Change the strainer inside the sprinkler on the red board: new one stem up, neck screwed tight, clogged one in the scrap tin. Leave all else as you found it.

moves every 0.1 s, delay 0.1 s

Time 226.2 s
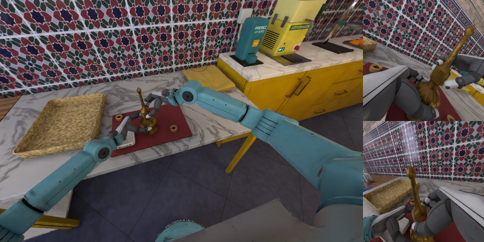C549 R462598348434567466454500589035t515522624i522572626m504571625e569577310 L460614346588530537539502408069t516495624i523413626m504409625e400591240

R500500499500505500500t500501500i500498500m500499500 Lt505461493
R500501498500512500500t501517496i499489497m500496498
R500501497500518500500t503531490i499480494m500491496
R500501497500520500500t505538485i499475491m500487495
R500501498500520500500t506536486m500486495
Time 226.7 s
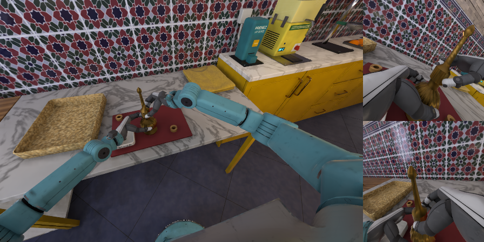C549 R462598347430567476468500595031t514524624i522570625m504570625e570580307 L460614346588530537539502408069t516495624i523413626m504409625e399591240

R499501499500520500500i498474491m501485494
R499500499500520500500
R499500499500521500500
R500500499500521500500 Lt506462493
R500500499501521500500e479511491
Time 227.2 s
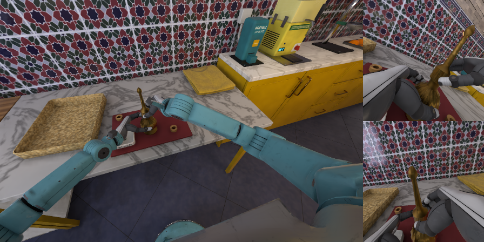C549 R461598347426567502504501600029t512525624i522569625m505570625e563589301 L460614346588530537538502408069t516495624i523413626m504409625e399591240

R500500499501516500500t509536486
R500500500
Rt512535486i498476491m500483494
hold
Rt512533487i498477491m500484494 Lt507462493i496524497
